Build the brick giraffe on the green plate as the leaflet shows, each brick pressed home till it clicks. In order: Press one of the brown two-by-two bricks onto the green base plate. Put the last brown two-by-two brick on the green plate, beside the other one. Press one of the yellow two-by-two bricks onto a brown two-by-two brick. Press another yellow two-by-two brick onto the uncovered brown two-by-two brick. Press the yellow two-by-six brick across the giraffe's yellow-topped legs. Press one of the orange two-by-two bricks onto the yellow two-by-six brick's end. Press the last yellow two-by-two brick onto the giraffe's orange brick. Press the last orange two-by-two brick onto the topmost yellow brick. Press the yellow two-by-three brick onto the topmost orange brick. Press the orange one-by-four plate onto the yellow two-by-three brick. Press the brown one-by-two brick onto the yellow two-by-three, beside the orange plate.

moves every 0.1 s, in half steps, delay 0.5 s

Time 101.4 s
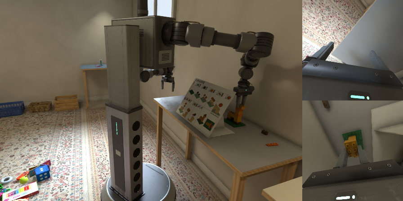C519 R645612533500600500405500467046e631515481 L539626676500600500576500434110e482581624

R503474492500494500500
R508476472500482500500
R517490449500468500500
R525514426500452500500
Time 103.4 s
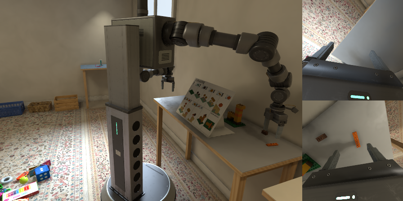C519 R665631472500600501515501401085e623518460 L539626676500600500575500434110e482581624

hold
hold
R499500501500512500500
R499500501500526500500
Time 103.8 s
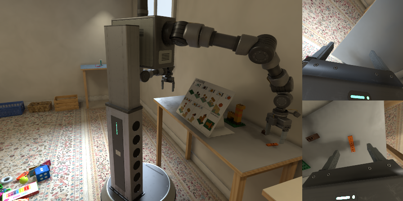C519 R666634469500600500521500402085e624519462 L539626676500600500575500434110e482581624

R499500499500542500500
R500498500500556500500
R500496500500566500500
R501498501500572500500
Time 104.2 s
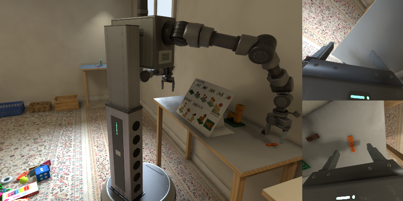C519 R666634469500600500518500402085e624519462 L539626676500600500575500434110e482581624

R501498501500572500500
R500498500500572500500
R500496500500572500500
R500498500500572500500
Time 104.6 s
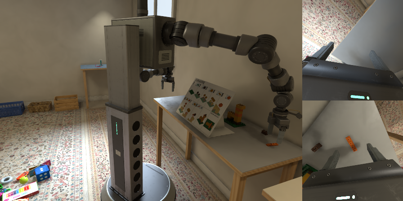C519 R666633469500600500479500402085e623519460 L539626676500600500575500434110e482581624

R500498500500570500500
R500500500500568500500
R501504501500558500500
R500508500500548500500
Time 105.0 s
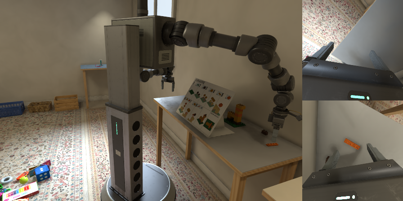C519 R666633470500600500432500427085e622520459 L539626676500600500575500434110e482581624

R499512501500532500500
R499514501500516500500
R500510500500506500500
hold
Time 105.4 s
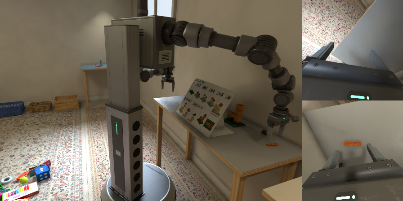C519 R666632470500600500406500467085e622520459 L539626676500600500575500434110e482581624

hold
hold
R499516501e506502508
R500530503
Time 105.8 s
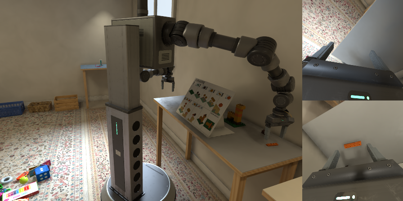C519 R666634470500600500402500482085e622522460 L539626676500600500575500434110e482581624

R500538503
R500540500
R500534500
R499522499
R500510500
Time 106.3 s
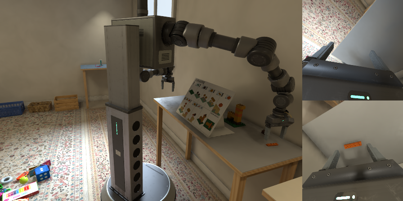C519 R666636470500600500402500482085e623523462 L539626675500600500575500434110e482582624

hold
R500502500
R500502500500500500460
R500502500500500500460
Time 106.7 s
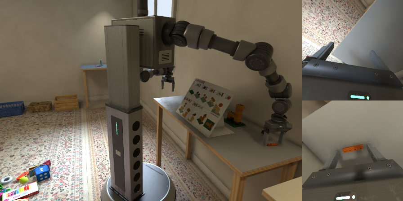C519 R666643470500600500402500482085e623528465 L539626676500600500575500434110e482581624

R500502500500500500460
R500502500500500500460
R500502500500500500490
R500502500500500500490
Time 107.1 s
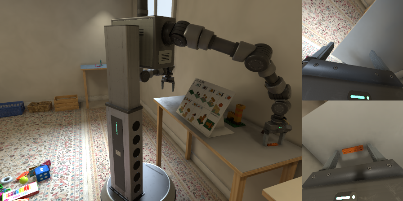C519 R666644470500600500402500482085e623529465 L539626676500600500575500434110e482581624

R500502500500500500490
hold
hold
hold
hold
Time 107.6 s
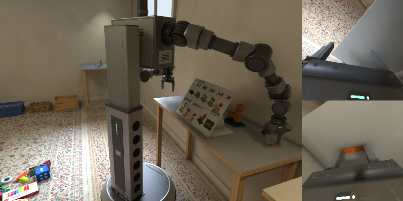C519 R666644470500600500402500482063e623529466 L539626676500600500575500434110e482581624

R500484500
R499460504
R492436523500498500500
R482424544
R475424565500496500500
R472432582500494500500
R469442591500494503500
R468444595500494503500
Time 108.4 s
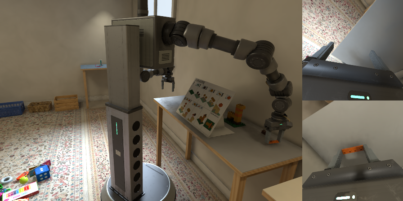C519 R665634473501600500402501482063e623522461 L539626675500600500575500434110e482581624

R468446595499494501500
R466446593500494500500
R465446595500492500500e517486531
R465452595501492501500
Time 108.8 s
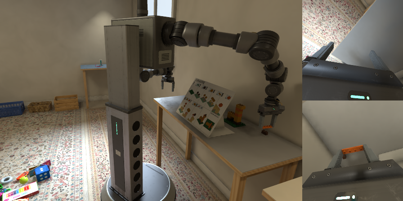C519 R660621488501600500402501479063e622514457 L539626676500600500575500434110e482581624

R466462599501494501500
R465474600499494501500
R470492589499494501500
R475508574500494500500
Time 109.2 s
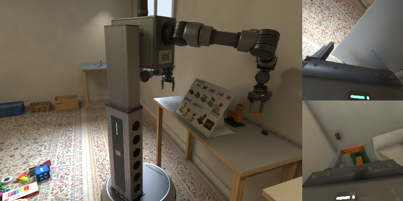C519 R653609508501600500404501474063e625512462 L539626676500600500575500434110e482582624

R483520545
R492524520
R497518503
R500508500
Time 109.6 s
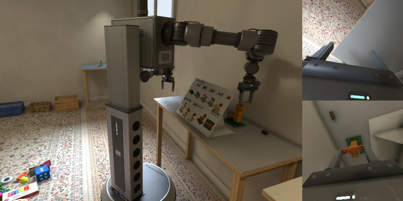C519 R646603529500600500405500469063e630513475 L539626676500600500575500434110e482582624

hold
hold
hold
hold
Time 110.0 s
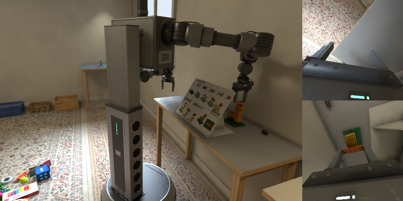C519 R644606535500600500405500468063e631516480 L539626676500600500575500434110e482582624

hold
hold
hold
hold
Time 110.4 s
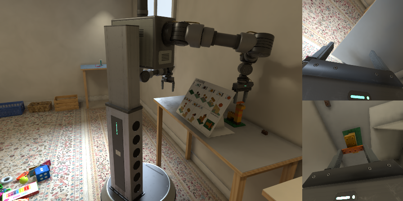C519 R644606535500600500405500468063e631516480 L539626676500600500575500434110e482582624

R500506500
R501510501
hold
R500508500
R497508500
R497508500
R500510500
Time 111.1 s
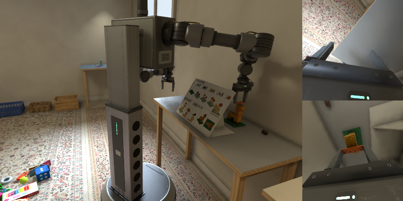C519 R644607535500600500405500468063e631516481 L539626676500600500575500434110e482582624

R500512500
R500516500
R500516500
hold
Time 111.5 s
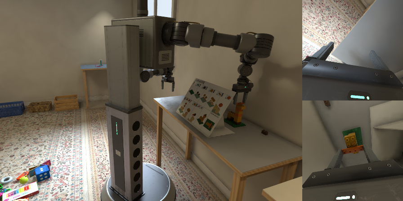C519 R644608535501600500405501468063e631517481 L539626676500600500575500434110e482582624

hold
hold
R501510499
R501504499
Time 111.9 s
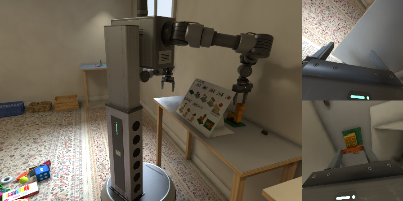C519 R644609535500600500405500468063e631517481 L539625676500600500575500434110e482582624

hold
R500502500500498500521
hold
R500502500500500500500
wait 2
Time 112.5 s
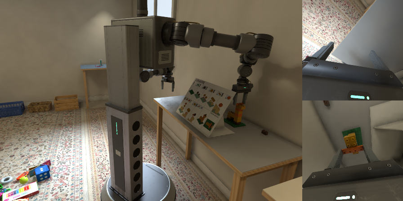C519 R644609535500600500405500468063e631517481 L539626676500600500575500434110e482582624

hold
hold
hold
R501486499500502500500
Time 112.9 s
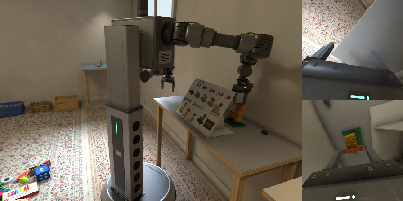C519 R644609535500600500405500467084e631517481 L539626676500600500575500434110e482582624

R501472493500506500500
R507466476500524500500
R514470455500544500500
R518480436500560500500
R523494429500568500468
R527510428500572500500
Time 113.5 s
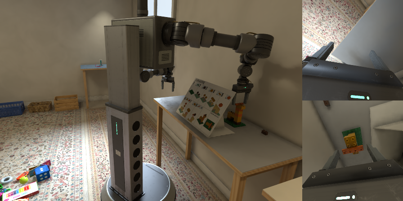C519 R644606534500600500405500469084e631516480 L539626676500600500575500434110e482582624

R532520434500572500500
R541538442500572500500e492500480
R548554452500570500500e499508499
R554570460500566500500e504518516
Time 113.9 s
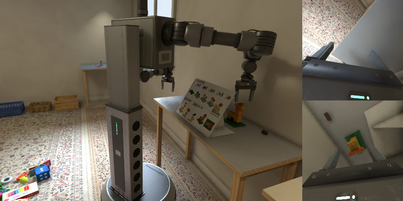C519 R648601522500600500400500509081e628513470 L539626676500600500575500434110e482582624

R558578467500564500500
R558580473500558500500
R555578476499554499500
R544568482500546497500
